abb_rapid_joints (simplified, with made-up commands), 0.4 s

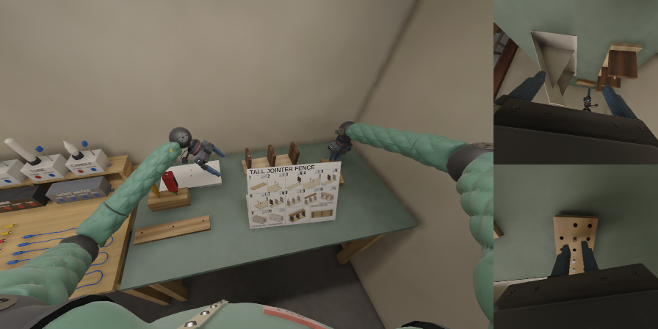R joints 73 40 -101 58 91 -64 4, 932 -454 81, 0 1 -100, 25 -97 -1, 22. L joints 23 36 -26 106 -100 82 126, 713 164 231, 1 -70 -71, 100 1 0, 110. Torso joints 902. Base. Camera 146 3 860, 67 5 -74, 7 -100 0
T_ROB_R: MoveAbsJ [72.8,40.3,-101.1,57.9,90.7,-63.7,4.0], v10, fine, tool0;
T_ROB_R: g_MoveTo 22.0;
T_ROB_L: MoveAbsJ [23.4,35.9,-26.4,105.7,-99.5,81.8,125.8], v10, fine, tool0;
T_ROB_L: g_MoveTo 109.7;
Set_torso [902.2];
Set_base [0.0,0.0,0.0];

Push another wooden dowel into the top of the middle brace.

T_ROB_R: MoveAbsJ [72.5,40.2,-101.1,57.9,90.3,-63.3,4.2], v10, fine, tool0;
T_ROB_L: MoveAbsJ [23.4,36.0,-26.4,105.8,-99.5,81.8,125.8], v10, fine, tool0;
